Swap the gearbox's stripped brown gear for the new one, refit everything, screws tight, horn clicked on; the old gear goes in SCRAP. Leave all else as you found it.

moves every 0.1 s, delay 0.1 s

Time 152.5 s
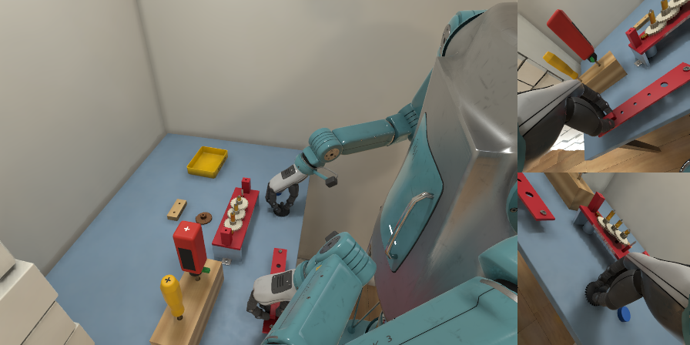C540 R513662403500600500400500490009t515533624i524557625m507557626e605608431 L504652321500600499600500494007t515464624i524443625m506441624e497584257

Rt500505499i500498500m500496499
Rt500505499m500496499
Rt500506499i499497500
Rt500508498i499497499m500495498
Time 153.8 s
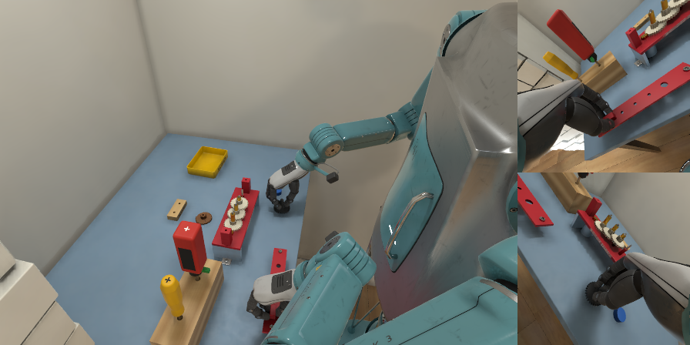C540 R513655403500600500400500490006t515535624i523556625m506555625e604607433 L504652321500600499600500494007t515464624i524443625m506441624e497584257

R498450500
R496449499t499509497i500496498m500494497
R484459498t499510497i500495498
R466476496t500512496i499495498m500493497
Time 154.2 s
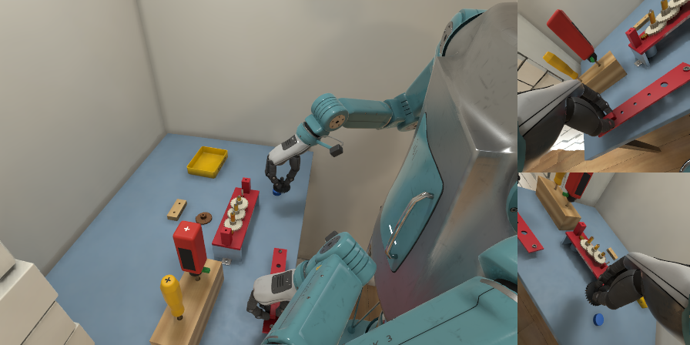C540 R510635402500600500400500490005t515535624i524555625m506555625e597604437 L504652321500600499600500494007t515464624i524443625m506441624e497584257

R454491494t500510497i499496499m500494498
R450497493t499507498i499497499m500495498
R457500494t499508498
R469502495t500509497i499496499m499494497
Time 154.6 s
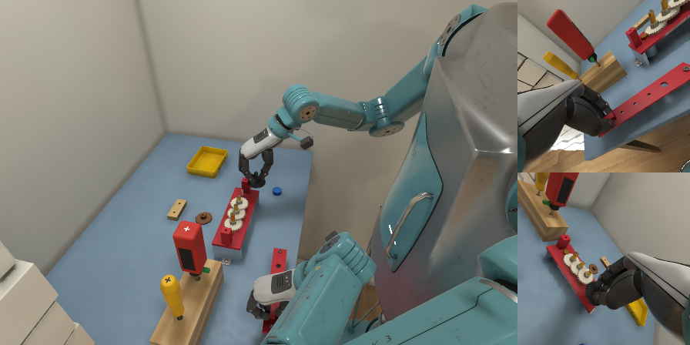C540 R491632399501600500400501490006t515535624i523556625m507555626e577606431 L504652321500600499600500494007t515464624i524443625m506441624e497584257

R481507497t500511497m499493497
R491512499t500510497m500494497
R498512500t500507498i500497499m500495498
hold
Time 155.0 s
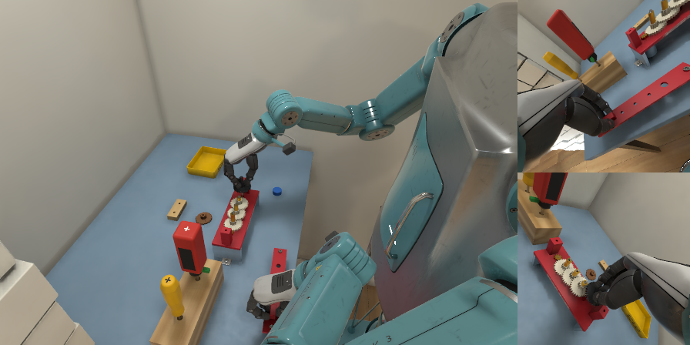C540 R485636399500600500400500490005t515535624i524556625m506555626e574607429 L504652321500600499600500494007t515464624i524443625m506441624e497584257

Rt499506498m500496498
Ri499498499
Rt499506498
Rt500506498
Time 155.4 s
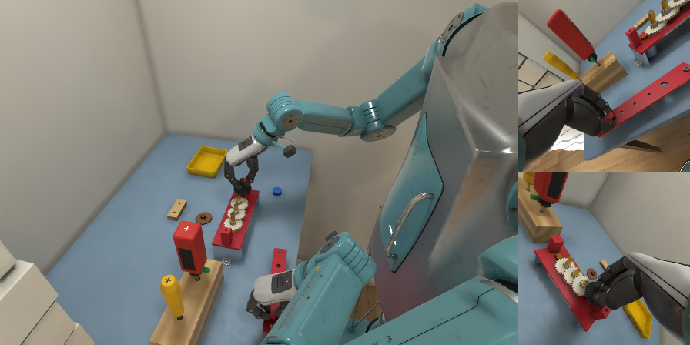C540 R486637399500600500400500490006t514535624i524555625m507555626e574607429 L504652321500600499600500494007t515464624i524443625m506441624e497584257

Rt500507498
Rt500508498i499497499m499495498
hold
R500501500
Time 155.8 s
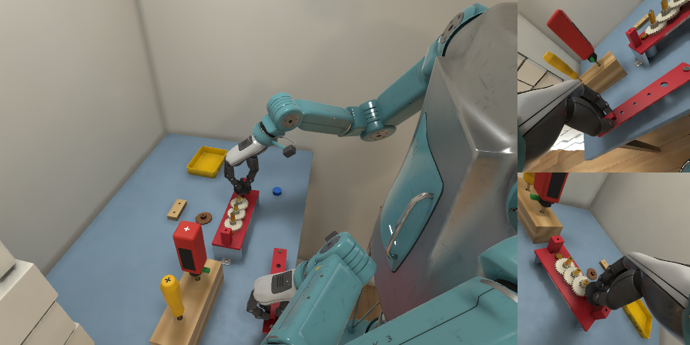C540 R486637399500600500400500490006t514535624i523556625m506555626e574607429 L504652321500600499600500494007t515464624i524443625m506441624e497584257

R500504501501500501500
R499506501502500501500
R500506500502500501500
R500505500
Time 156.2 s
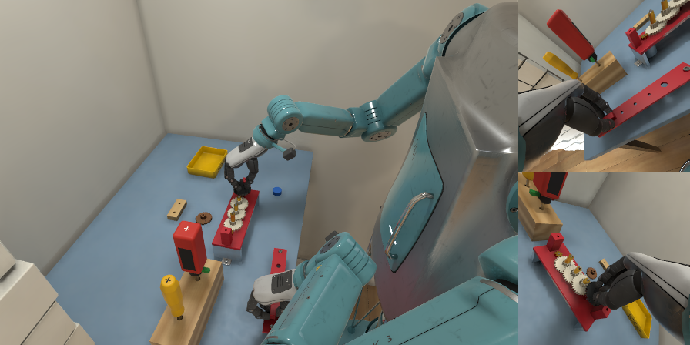C540 R485639399499600502400499490006t514535624i523556625m506555626e575608429 L504652321500600499600500494007t515464624i524443625m506441624e497584257

R500505500
R500506500
R500506500
R500506500
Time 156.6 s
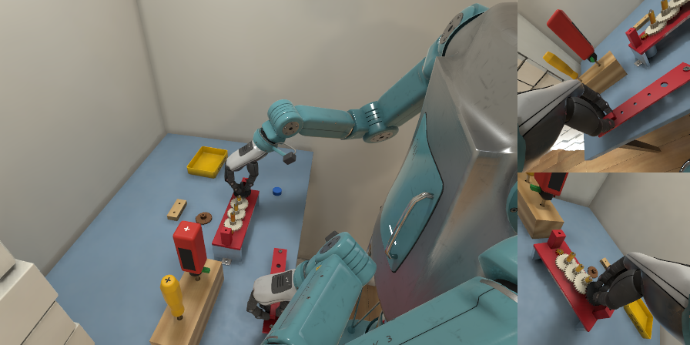C540 R485641399499600502400499490006t515535624i523556625m506555626e575608428 L504652321500600499600500494007t515464624i524443625m506441624e497584257

R500505500
hold
hold
Rt500505498i500498499m500496498 L500488500
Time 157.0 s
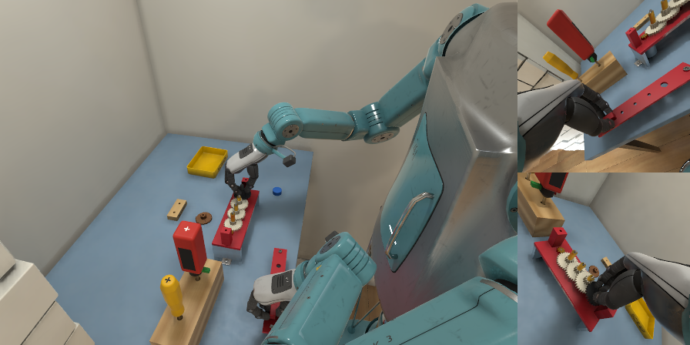C540 R485642399499600502401499490006t514535624i523556625m506555626e576608428 L504652321500600499600500494007t515464624i524443625m506441624e497584257

Rt500502500i500499500m500499500 L500475500
Rt500499500i500501500m500501500 L499463501
Rt500499500i500502500m500502500 L497456504e489482503
Rt500498500i500502500m500502500 L492457514e487481514
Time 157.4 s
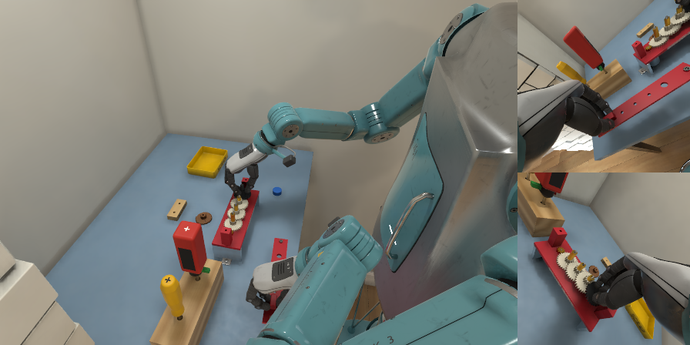C540 R485642399499600502400499490009t514533625i523557625m506556626e576608428 L503637321500600500600500494007t515464624i524443625m506441624e494578256

R500498500t500498500i500503500m500503500 L487465527500501500500e487484523
R500487500t500495500i500506500m500507500 L482479537500502500500e490490528
R499473502t500490500i500511501m500512500 L479491543501503500500e493494530
R500464509500502500500t501486500i500515501m500516500 L478498546502503500500e495495531
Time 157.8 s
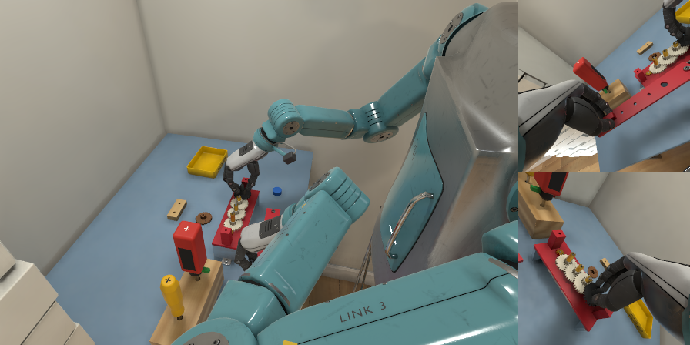C540 R485637399498600502400499490021t514528625i524564625m506564626e574607429 L496627336500600500600500491007t515464624i524443625m506441624e490574267

R502463519499504500500t501486500i500515500m500515500 L478500546502503500500
R504474535499508500500 L478500546501503500500
R505488549499511499500t500496500i500505500 L478500546501503500500
R505495555499512499500 L478500544502503501500
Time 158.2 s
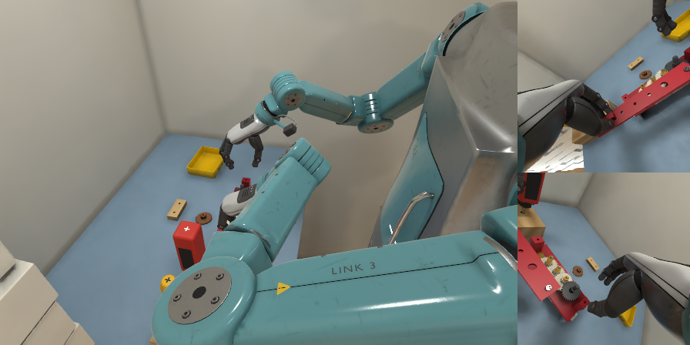C540 R487626413499600501400499501049t515515625i524578625m506579626e575603436 L487627355501600501599499487007t515464624i524443625m506441624e489572282

R505496554499512499500 L480500540502503501500e502495528
R505497544499510499500 L485501530e502496522
R503497532500507500500 L489504520502501501500e502499514
R501498517500504500500 L494509511
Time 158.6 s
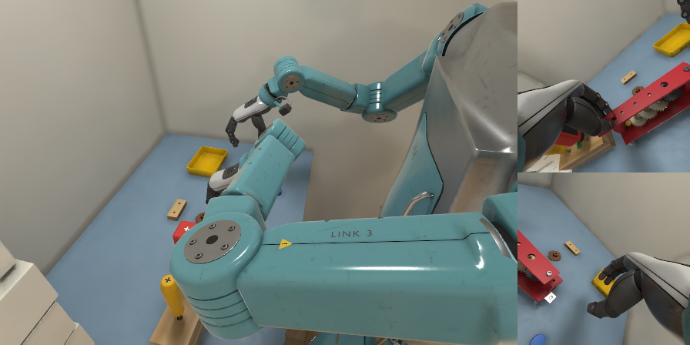C540 R488624432500600500401500515050t515514625i524579626m506579626e580600441 L480628368501600503599500485007t515464624i524443625m506441624e490571292

L497512505501501500500
L499509501
hold
L500500500
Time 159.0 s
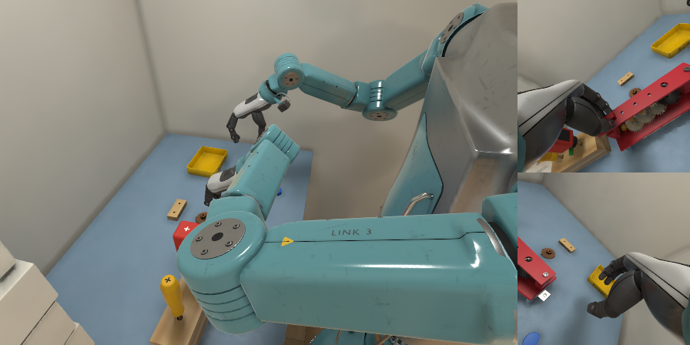C540 R488624433500600500401500517050t515514625i524579626m506579626e580599442 L479631370501600503599500484007t515464624i524443625m506441624e491572292

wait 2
L499501500499498499500
L499502500499497498500
L499505500
L500507500500499500500
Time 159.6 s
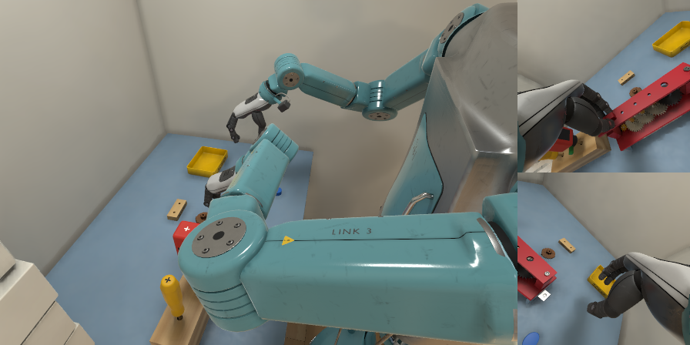C540 R488624433500600500401500517050t515514625i524579626m506579626e580599442 L479632370502600502599498486007t515464624i524443625m506441624e491573293

L500505500
hold
hold
hold
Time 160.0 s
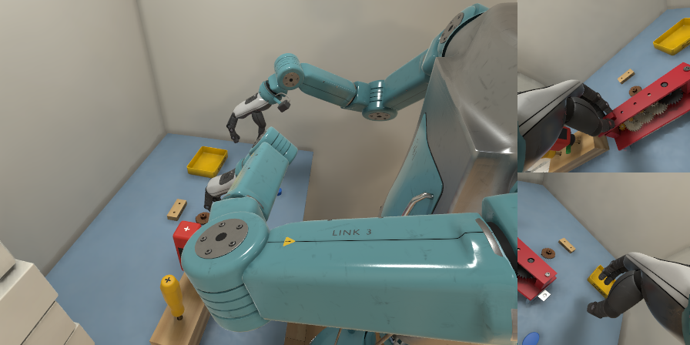C540 R488624433500600500401500517050t515514625i524579626m506579626e580599442 L479634370502600502599498487007t515464624i524443625m506441624e492574293

hold
L500501499
L500502499
L500503500
L500503500
L500503500
